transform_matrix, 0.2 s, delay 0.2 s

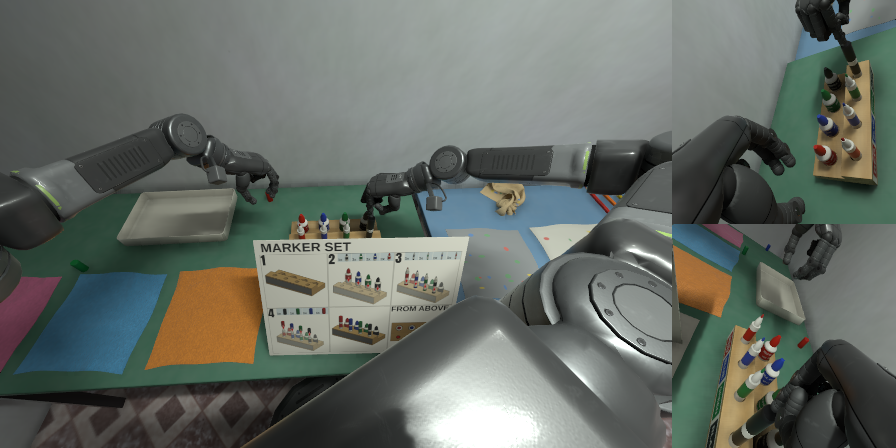R 389 -339 165, 11 18 -98, 71 67 20, 0, tips 21 44 80, 17 48 124, 6 44 75, -10 41 66, -22 39 60. L 533 -105 224, 0 0 -100, -14 99 0, 30, tips 15 -24 124, 24 -70 126, 7 -69 126, -10 -40 66, -21 -39 59. Base. Head -30 52. Camera 57 -41 680, 53 -31 -79, -50 -87 0
right matrix: -0.692 0.714 0.107 0.389 0.719 0.671 0.180 -0.339 0.056 0.202 -0.978 0.165; gripper: 0.000; thumb: 0.021 0.044 0.080; index: 0.017 0.048 0.124; middle: 0.006 0.044 0.075; ring: -0.010 0.041 0.066; little: -0.022 0.039 0.060
left matrix: -0.990 -0.142 -0.004 0.533 -0.143 0.990 0.002 -0.105 0.004 0.003 -1.000 0.224; gripper: 0.030; thumb: 0.015 -0.024 0.124; index: 0.024 -0.070 0.126; middle: 0.007 -0.069 0.126; ring: -0.010 -0.040 0.066; little: -0.021 -0.039 0.059
base: 0.000 0.000 0.000
head: -0.523 0.907

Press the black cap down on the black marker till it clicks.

right matrix: -0.692 0.714 0.107 0.389 0.720 0.671 0.180 -0.339 0.056 0.202 -0.978 0.163; thumb: 0.022 0.044 0.081; index: 0.017 0.048 0.125
left matrix: -0.990 -0.142 -0.004 0.533 -0.143 0.990 0.002 -0.106 0.004 0.003 -1.000 0.223; gripper: 0.031
